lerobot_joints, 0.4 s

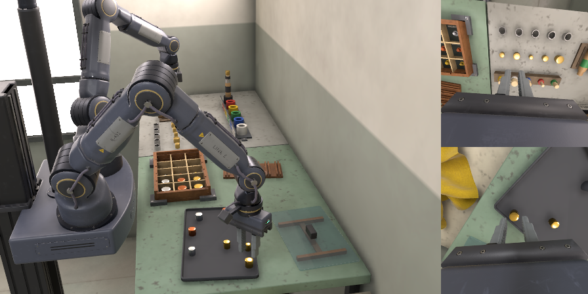R joints 9 39 -5 98 -25 42 -39, 476 -300 57, 0 0 -100, -71 71 0, 29. L joints 43 11 0 97 -17 58 -36, 324 517 186, 0 0 -100, 0 100 0, 14. Torso joints 577. Base. Camera 291 -1314 840, 11 90 -43, 99 -13 -3
{"right_j1.pos": 8.7, "right_j2.pos": 38.7, "right_j3.pos": -5.4, "right_j4.pos": 98.0, "right_j5.pos": -24.6, "right_j6.pos": 41.7, "right_j7.pos": -39.5, "right_grip.pos": 26, "left_j1.pos": 43.4, "left_j2.pos": 11.3, "left_j3.pos": -0.4, "left_j4.pos": 97.3, "left_j5.pos": -16.9, "left_j6.pos": 58.2, "left_j7.pos": -36.5, "left_grip.pos": 13, "t1.pos": 576.7, "forward.pos": 0.0, "left.pos": 0.0, "turn_left.pos": 0.0}

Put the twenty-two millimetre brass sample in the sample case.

{"right_j1.pos": 8.8, "right_j2.pos": 39.8, "right_j3.pos": -5.7, "right_j4.pos": 98.0, "right_j5.pos": -25.0, "right_j6.pos": 40.3, "right_j7.pos": -39.2, "right_grip.pos": 26, "left_j1.pos": 43.4, "left_j2.pos": 11.3, "left_j3.pos": -0.4, "left_j4.pos": 97.3, "left_j5.pos": -16.9, "left_j6.pos": 58.3, "left_j7.pos": -36.4, "left_grip.pos": 13, "t1.pos": 576.6, "forward.pos": -0.1, "left.pos": 0.1, "turn_left.pos": 0.0}
